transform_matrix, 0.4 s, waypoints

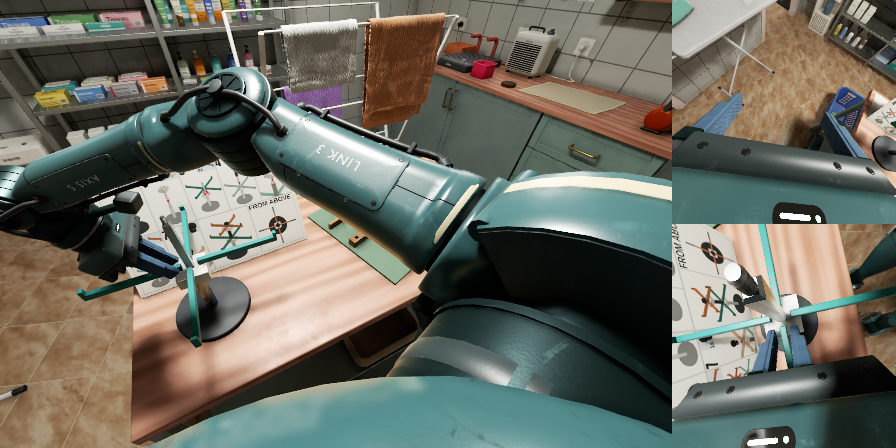R 509 -50 167, -15 -45 -88, -95 32 0, 19. L 375 444 328, 76 14 -63, 18 -98 0, 110. Base. Head -43 44. Camera 89 -57 554, 53 -50 -69, -69 -73 0
right matrix: -0.279 -0.949 -0.149 0.509 -0.836 0.316 -0.449 -0.050 0.473 -0.001 -0.881 0.167; gripper: 0.019
left matrix: 0.625 0.176 0.760 0.375 0.109 -0.984 0.139 0.444 0.773 -0.004 -0.635 0.328; gripper: 0.110
base: 0.000 0.000 0.000
head: -0.759 0.760

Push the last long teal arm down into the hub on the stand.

right matrix: -0.221 -0.968 -0.116 0.511 -0.848 0.250 -0.467 -0.038 0.481 -0.005 -0.877 0.198; gripper: 0.020
left matrix: 0.625 0.176 0.760 0.375 0.109 -0.984 0.139 0.444 0.773 -0.004 -0.635 0.327
